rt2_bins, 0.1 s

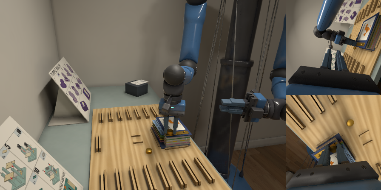R 493 -156 86, 0 0 -100, 31 -95 0, 24. L 439 18 210, 41 -91 4, -10 -8 -99, 16. Base. Camera 1136 71 489, -82 -45 -36, -49 87 1

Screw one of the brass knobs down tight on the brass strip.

0 128 128 128 128 128 128 150 128 128 128 128 128 128 211 128 128 128
